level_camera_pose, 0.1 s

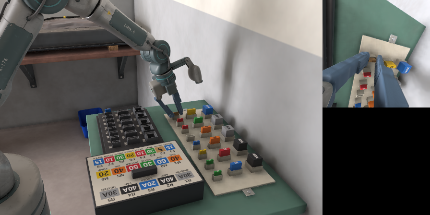R 64 498 929, 33 94 9, 90 -35 26, 19. Base. Camera 1336, 0 46 89, 100 0 0
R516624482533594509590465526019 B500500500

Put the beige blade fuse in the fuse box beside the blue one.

R516622482533594509590465526000
